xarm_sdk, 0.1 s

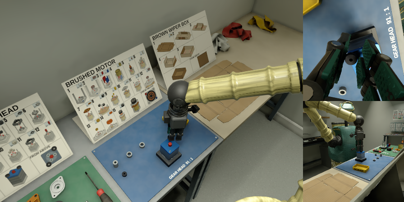R 556 -155 119, 1 0 -100, -94 33 -1, 22. Camera 113 147 890, 61 -28 -74, -40 -92 1
arm.set_servo_cartesian([555.5, -154.8, 118.5, -179.2, 0.1, -109.1])
arm.set_gripper_position(164)

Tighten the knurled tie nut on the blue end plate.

arm.set_servo_cartesian([564.8, -157.1, 117.6, -179.4, 0.2, -80.9])
